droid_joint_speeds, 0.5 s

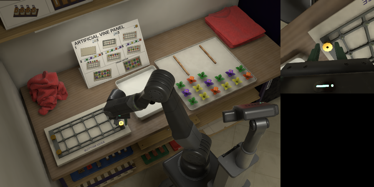R joints -36 32 98 0 50 -112, 447 197 51, 0 0 -100, 53 85 0, 40. Torso joints 411. Base. Camera -438 561 1520, 53 -30 -79, -55 -84 -5

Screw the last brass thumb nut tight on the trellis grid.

[0.00, 0.02, 0.00, 0.00, -0.01, 0.00, 0.83, 0.000, 0.000, 0.000, 0.000]
